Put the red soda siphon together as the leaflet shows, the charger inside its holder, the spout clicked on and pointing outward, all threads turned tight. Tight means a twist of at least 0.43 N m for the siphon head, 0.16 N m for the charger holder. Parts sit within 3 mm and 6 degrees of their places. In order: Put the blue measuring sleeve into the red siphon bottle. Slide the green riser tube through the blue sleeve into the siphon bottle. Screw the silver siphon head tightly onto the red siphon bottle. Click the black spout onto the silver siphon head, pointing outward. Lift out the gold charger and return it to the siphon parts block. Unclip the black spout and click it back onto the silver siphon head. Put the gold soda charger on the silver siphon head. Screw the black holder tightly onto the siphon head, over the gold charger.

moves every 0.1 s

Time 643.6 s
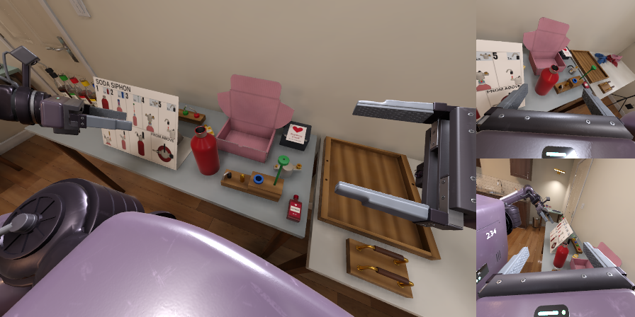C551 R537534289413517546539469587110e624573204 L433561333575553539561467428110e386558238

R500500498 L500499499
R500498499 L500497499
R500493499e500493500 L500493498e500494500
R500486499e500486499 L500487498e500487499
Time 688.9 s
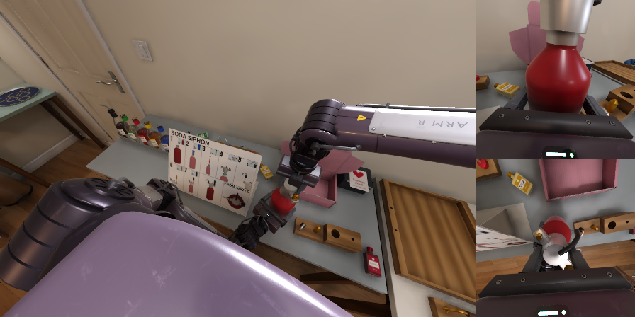C551 R545619316500600499585500447051e592519267 L549652320572517567568500427094e439610303

R500503498500557500500
R500503498500557500500
R500503498500558500500e507516502
R500503498500558500500e502506501
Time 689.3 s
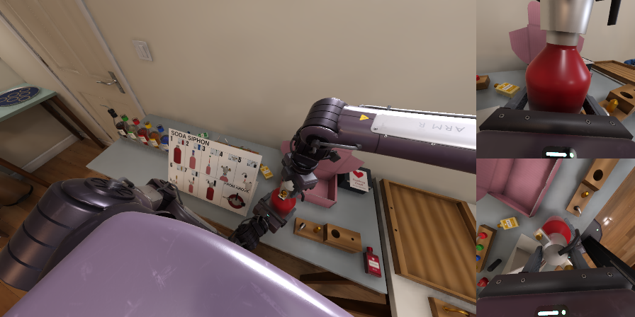C551 R545619316500600499516499401051e594524268 L549652320572517567568500427094e439610303

R500503498500557500500e502505501
R500503498500557500500e503508501
R500503498500557500500e501502500
R501503498500557500500e501503500
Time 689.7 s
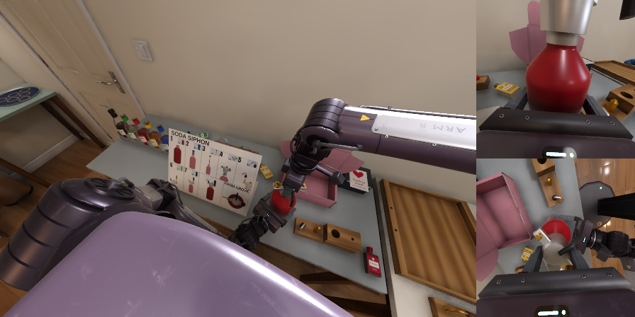C551 R545619316499600500437500422051e595524268 L549652320572517567568500427094e439610304

R500503498500557500500e501505501
R500503498500558500500e501504501
R500503498500558500500
R500502498500555500500e504513502
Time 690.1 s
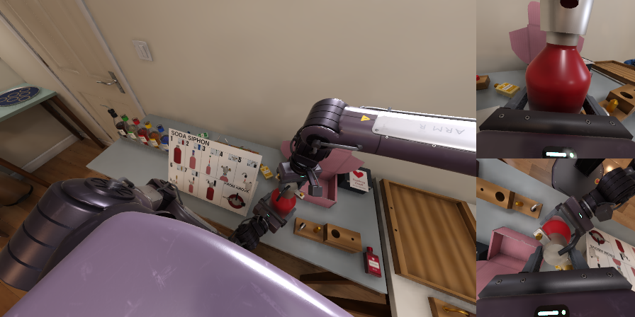C551 R545620316500600500400500496051e596526268 L549652320572517567568500427094e439610304

R501501498500545500500
R501501498500534500500
R500500498500524500500
R500499498500516500500e504518502
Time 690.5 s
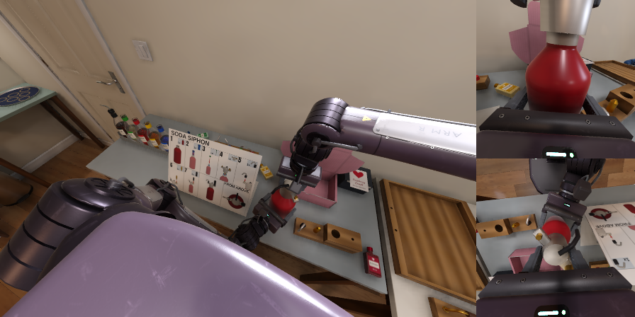C551 R545620316500600500408500540051e597530268 L549652320572517567568500427094e439610303

R500499498500508500500e506520501
hold
hold
hold
hold
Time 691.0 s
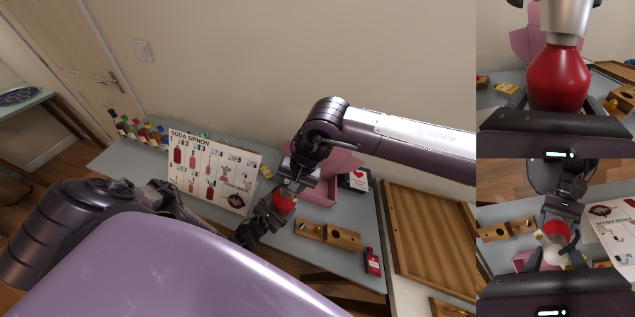C551 R545620316500600501410500544051e598534268 L549652320572517567568500427094e439610303

hold
R500499498500500500513
hold
hold
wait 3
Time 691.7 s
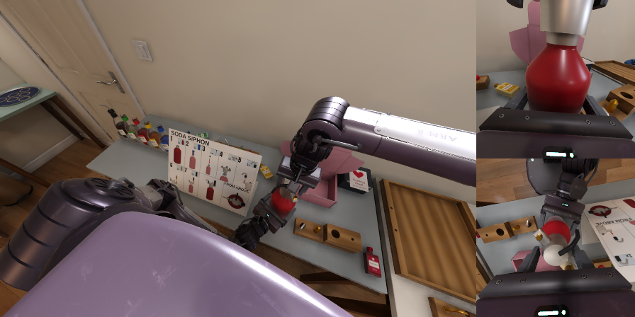C551 R545620316500600500410500544064e598534268 L549652320572517567568500427094e439610303

R500494499
R500483499
R500476499500497500500
R500477499500490500500e497479496
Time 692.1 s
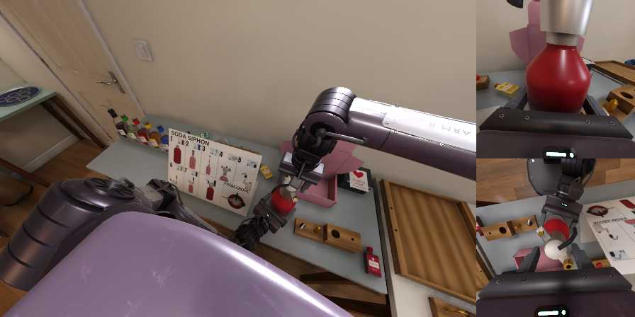C551 R545613316500600500409500542064e598531267 L549652320572517567568500427094e439610303

R500485498500480500500e495474495
R500493498500470500500e494480497
R500498499500459500500e496488498
R500500499500450500500
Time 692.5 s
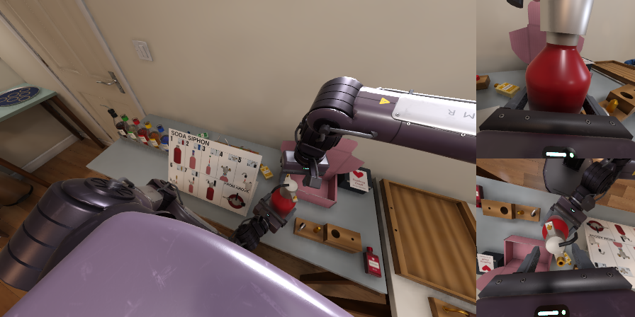C551 R545609316500600500400500499064e596523266 L549652320572517567568500427094e439610303

R500500499500445500500
R500499499500443500500e494487498
R500499498500442500500
R500499498501443500500
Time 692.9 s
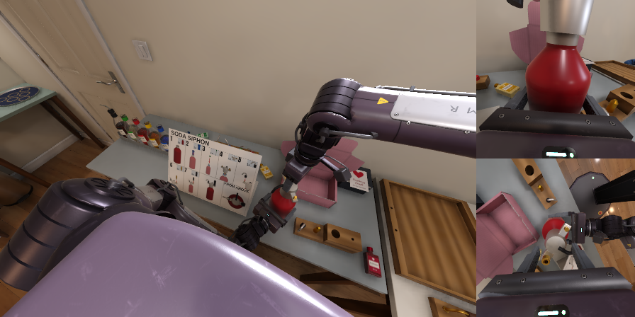C551 R545609316499600500435499424064e594517265 L549652320572517567568500427094e439610303

R500500498501443500500e492486498
R500500499500443500500
R499499499500443500500
R499499499500442500500e490486498
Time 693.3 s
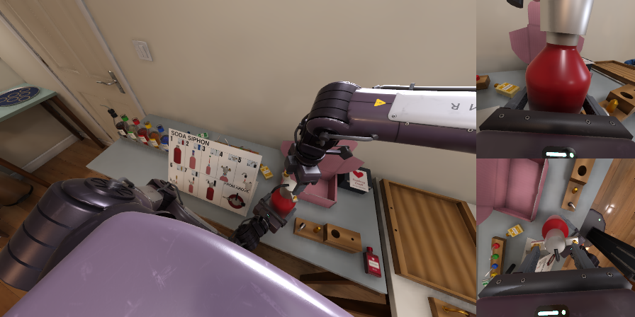C551 R545610316499600499516499401064e591512264 L549652320572517567568500427094e439610303

R500499499500442500500
R500499498500443500500
R500500498500443500500e488486497
R500500499500443500500
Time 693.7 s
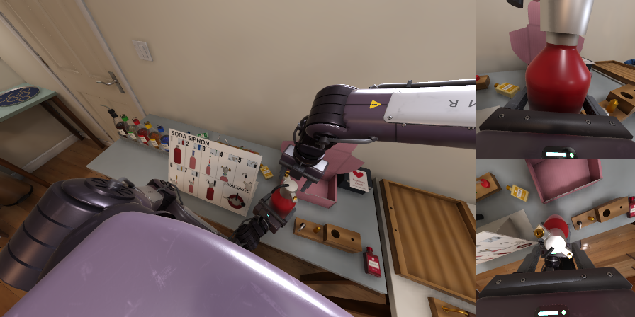C551 R545610316500600499586499449064e586505262 L549652320572517567568500427094e439610303

R500499499501442500500
R500499499500443501500e486486495
R500499499500443500500
R500499498500442500500
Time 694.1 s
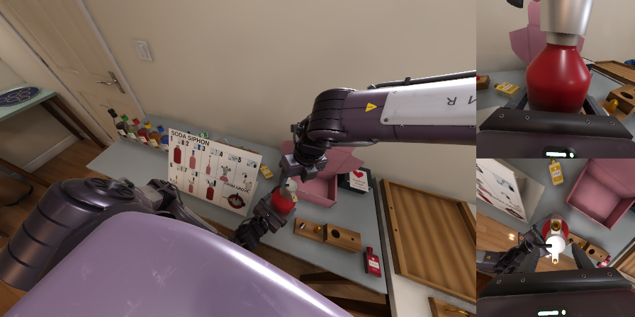C551 R545610316501600499594500533064e579499260 L549652320572517567568500427094e439610303

R500499498500443500500
R500499499500443500500
R500500499500443500500e491494498
R501499499500443501500e497498499
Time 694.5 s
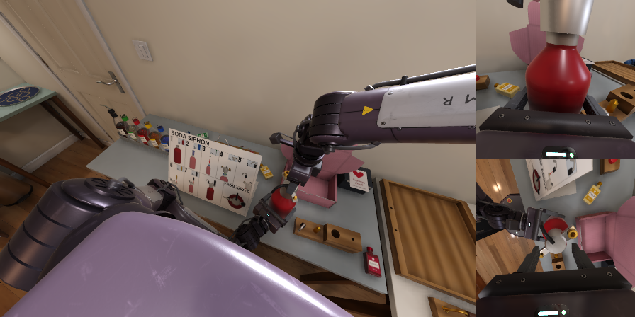C551 R545610316501600500545500589064e574495259 L549652320572517567568500427094e439610303

R500499499500443501500e501501500
R500499498500443500500e502502501
R500500498500442500500
R500500499500442500500e489495499
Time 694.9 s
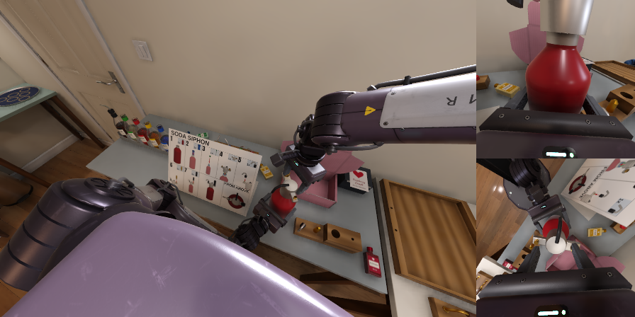C551 R545609316500600500461500592064e573494258 L549652320572517567568500427094e439610303

R500503499500452500500
R500509498500469500500
R500516498500484500500
R500521499500494500500
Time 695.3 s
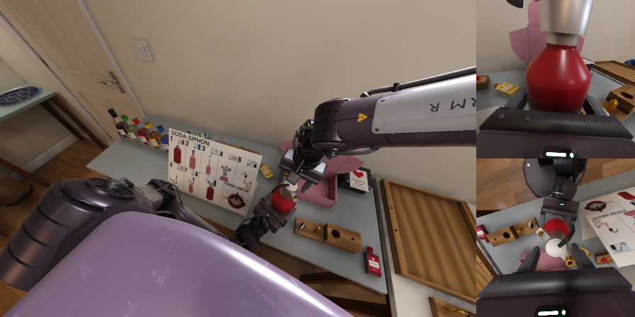C551 R545614316500600500414500552064e569494260 L549652320572517567568500427094e439610303

R500518499
R500511498
R500505499501501500460
R500501499501500500460
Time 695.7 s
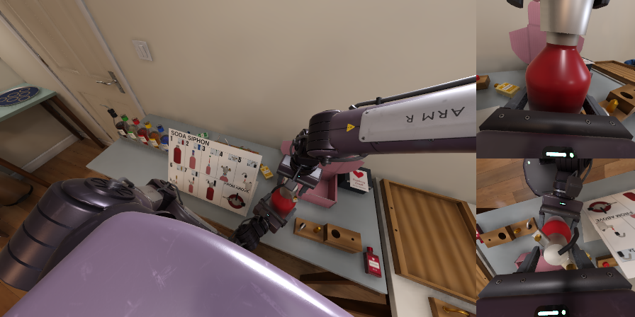C551 R545619316500600500414500551064e569497263 L549652320572517567568500427094e439610303

R500500498500500500460
hold
R500499499
R500499499500500500460
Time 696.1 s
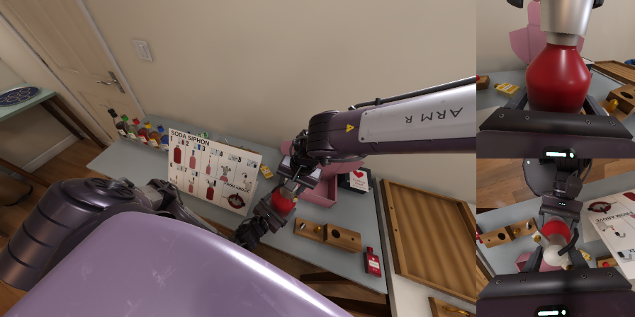C551 R545620316500600500414500551051e569497263 L549652320572517567568500427094e439610303

R500499499500500500490 L500499499
R500499498501500500490
R500499498501500500490
R500499499500500500500
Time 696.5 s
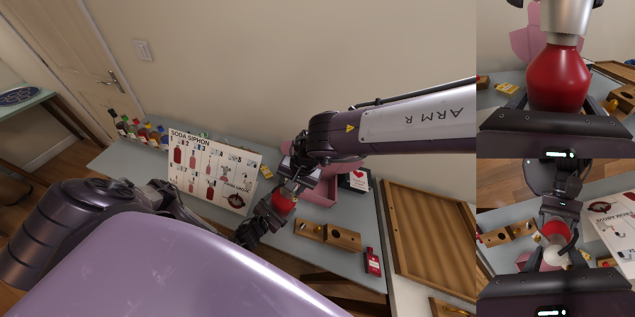C551 R545620316500600500414500551051e569497263 L549652320572517567568500427094e439610303

hold
hold
hold
hold
R500499499500517500500
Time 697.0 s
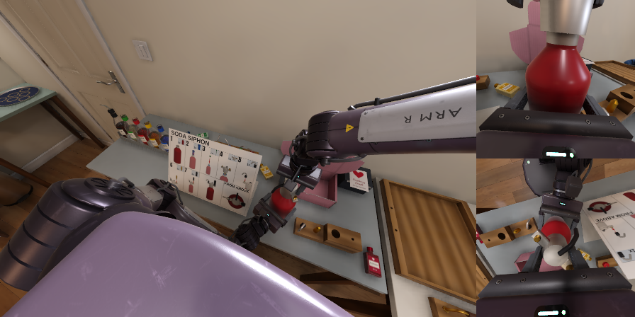C551 R545620316500600500415500553051e569497263 L549652320572517567568500427094e439610303

R501499498500534500500
R501499498501546500500e523514504
R501499498500553500500
R501499499500556500500
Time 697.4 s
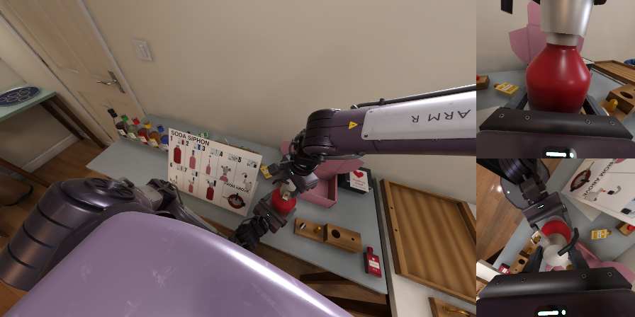C551 R545620316501600500472500596051e577502264 L549652320572517567568500427094e439610303

R500499498500557500500
R500499498501557500500
R500499498501557500500
R500499498500557500500
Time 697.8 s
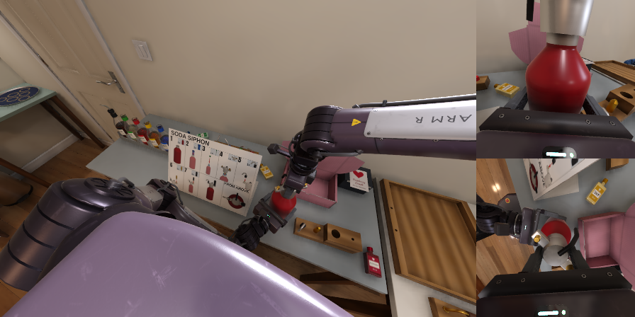C551 R545620316501600500555500584051e584508266 L549652320572517567568500427094e439610303

R500499498500557500500
R500499498500557500500
R500499498500557500500
R500499498500557500500e509514502
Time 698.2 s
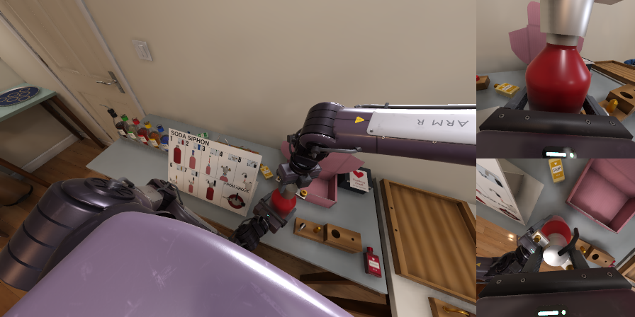C551 R545620316500600499599500512051e590516267 L549652320572517567568500427094e439610303

R500499498500556500500
R500499498500556500500e506511502
R500499498500557500500
R500499498500557500500e505512502
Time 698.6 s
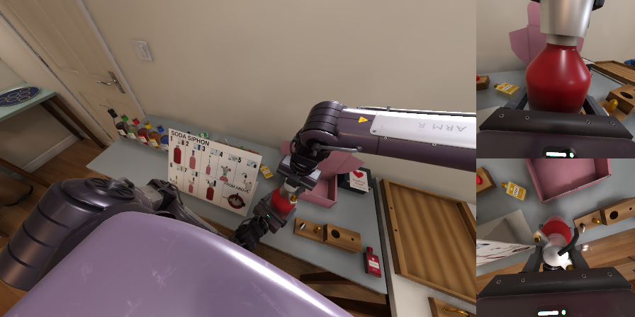C551 R545620316499600500574500433051e593522267 L549652320572517567568500427094e439610303

R500499498500557500500
R499499498500557500500e502509502
R499499498499557500500e500505502
R499499498499556500500e498499501
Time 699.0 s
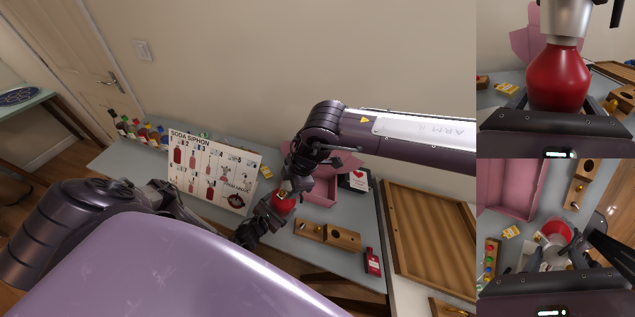C551 R545620316499600500497500400051e595525267 L549652320572517567568500427094e439610303

R500499498499556500500e499500501
R500499498499557500500e499500501
R500499498499557500500e499504502
R499499498499557500500e499500501
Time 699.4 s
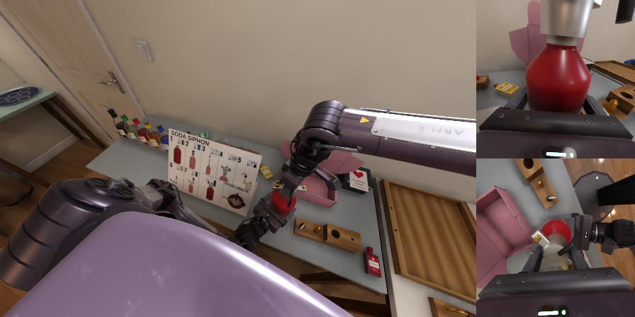C551 R545620316500600500423500436051e595525268 L549652320572517567568500427094e439610303

R499499499500557501500e500503501
R499499498500557501500e502507501
R500499499500555501500e501503500
R500499499500545501500
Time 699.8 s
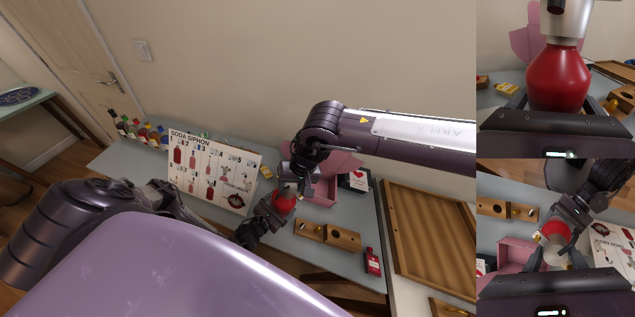C551 R545620316500600500401500514051e595526268 L549652320572518567568500427094e439610303

R500499499500533500500e501504501
R499499499500522500500
R499498499500514500500e507520501
R500498498500507500500
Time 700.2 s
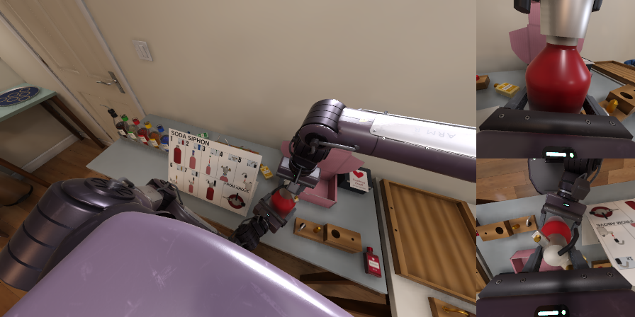C551 R545620316501600500409500542051e597531268 L549652320572517567568500427094e439610303

hold
hold
hold
hold
hold
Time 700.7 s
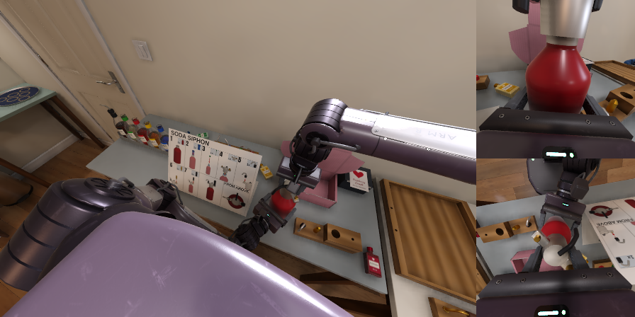C551 R545620316500600500410500543051e597532268 L549652320572517567568500427094e439610303

Re502504500
R500497498
hold
hold
R500497498500500500513
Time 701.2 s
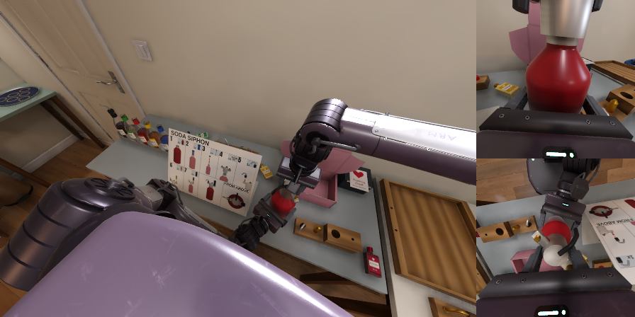C551 R545620316500600500410500543051e597533268 L549652320572517567568500427094e439610303

hold
hold
hold
hold
hold
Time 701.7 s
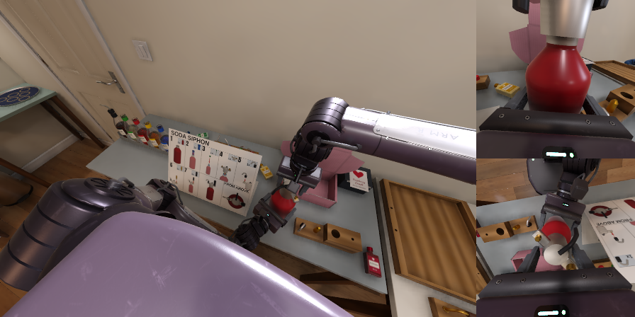C551 R545620316500600500410500543064e597532268 L549652320572517567568500427094e439610303

R500494499
R500482498
R500476498500497500500
R500478499500490500500e498482496
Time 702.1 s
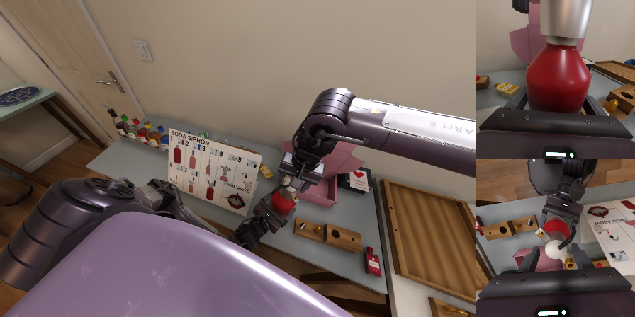C551 R545615316500600500409500542064e598529267 L549652320572517567568500427094e439610303

R499485499500480500500e495476495
R499493499500470500500e495480496
R500498498500459500500e495487498
R500499498500449500500
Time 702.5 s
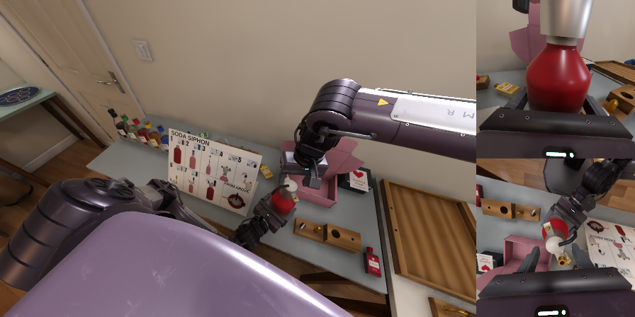C551 R545610316500600500400500498064e596521265 L549652320572517567568500427094e439610303

R500500499500444500500
R500500499500442500500e493487498
R500499498500442500500
R500499498500442500500
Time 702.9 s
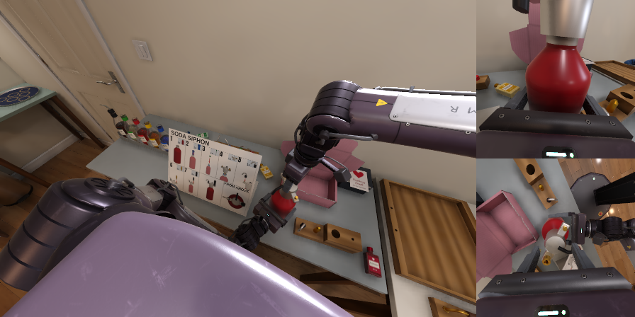C551 R545610316499600500437500422064e593516264 L549652320572517567568500427094e439610303

R500499499500442500500e491486498
R500499499500441500500
R500499498500441500500
R500500498500442500500e489485497
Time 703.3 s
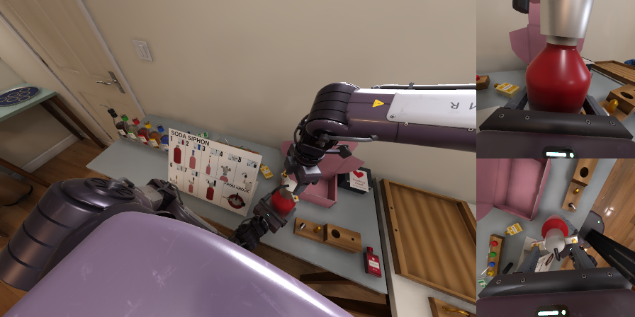C551 R545610316500600499510499400064e589510263 L549652320572517567568500427094e439610303

R500499499500442500500
R500499499500442500500
R500499498500442501500e488486496
R500500498500442501500
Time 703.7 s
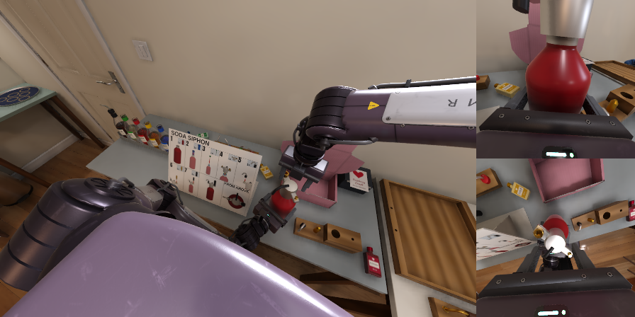C551 R545610316500600499589499454064e584503262 L549652320572517567568500427094e439610303

R501499499501442500500
R500499499501442500500e484487496
R500499499500442500500
R500500499500442500500
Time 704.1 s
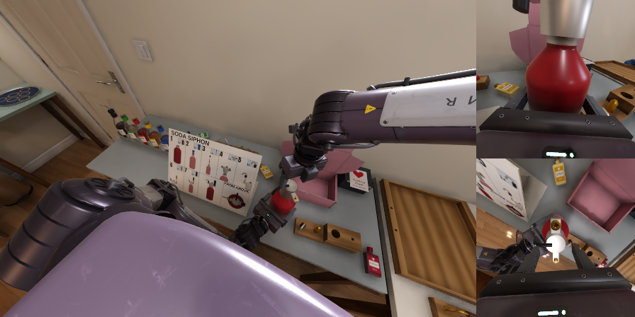C551 R545610316501600499592500539064e577497260 L549652320572517567568500427094e439610303

R501499498500442500500e490493498
R500499498500442500500e494496499
R500499499500442500500e497499500
R500500499500442500500e501501501
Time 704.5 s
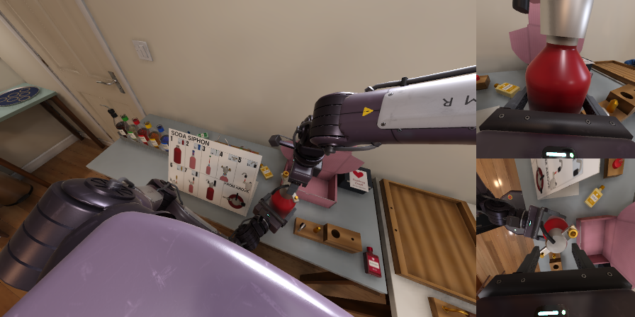C551 R545610316501600500528500596064e574495259 L549652320572517567568500427094e439610303

R500500499500442500500e501501501
R500499498500442500500e501501501
R500499498500441500500
R500499499500441500500
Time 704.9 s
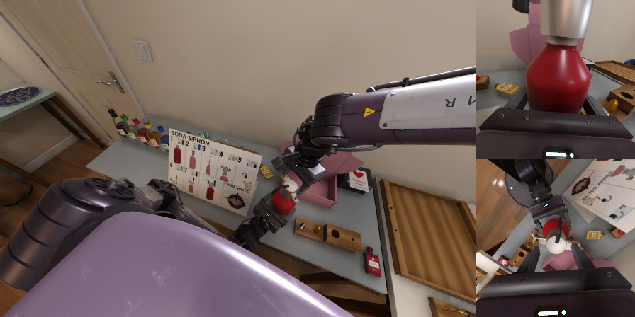C551 R545610316500600501443500582064e573494258 L549652320572517567568500427094e439610303

R500503499500452500500
R500509499500469500500
R500516498500484500500
R500521499500494500500
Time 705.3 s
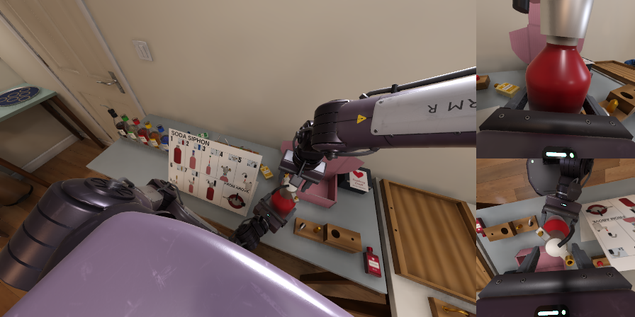C551 R545614316500600501410500543064e568494259 L549652320572517567568500427094e439610303

R500519499
R501511498500500500500
R500504498500500500460
R500501498500500500460
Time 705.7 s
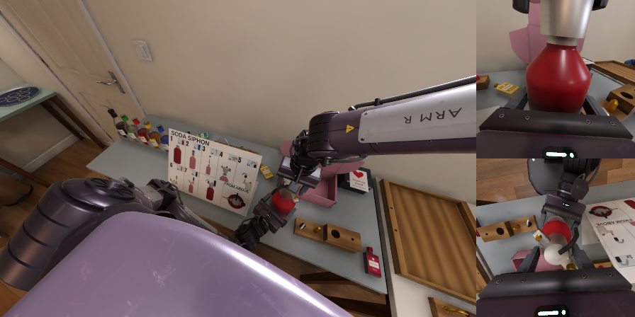C551 R545620316500600500409500542064e568497263 L549652320572517567568500427094e439610303

R500500499500500500460
hold
hold
R500499498501500500460
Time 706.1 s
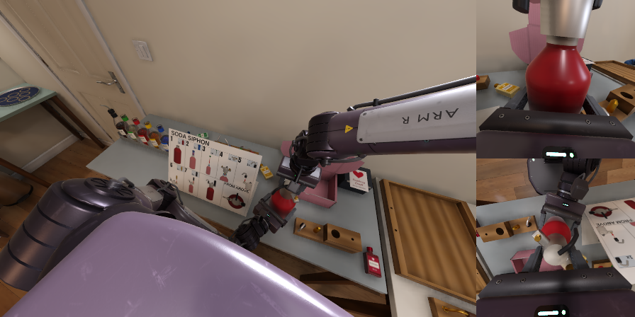C551 R545620316500600500409500542051e568497263 L549652320572517567568500427094e439610303

R500499498501500500490
R500499498500500500490
R500499498500500500490
R500499498
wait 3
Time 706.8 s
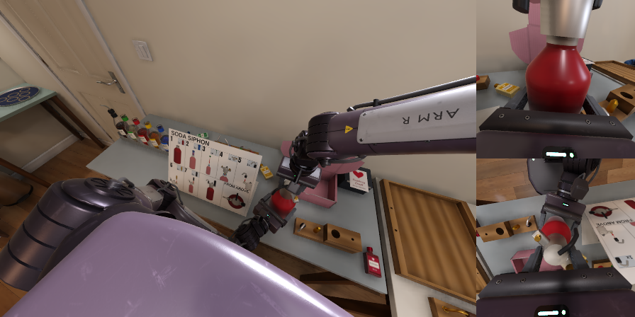C551 R545620316500600500409500542051e568497263 L549652320572517567568500427094e439610303

hold
R500499498500517500500
R500499498500535500500
R501499499500547501500
